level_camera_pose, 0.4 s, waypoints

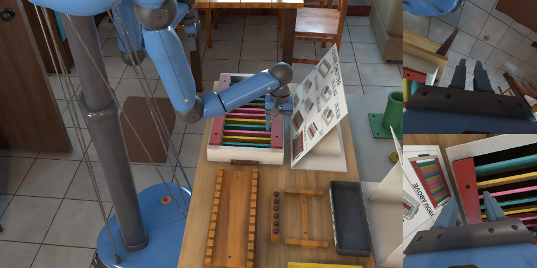R 216 1018 1175, 0 100 0, -99 0 14, 55. L -94 971 1688, 5 100 5, -12 -4 99, 20. Base. Camera 1118, -4 66 75, 100 6 0
R554755544500600500401500514055 L477743672505600505488496599020 B500500500

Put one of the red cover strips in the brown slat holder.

R559756579500600500401500514055
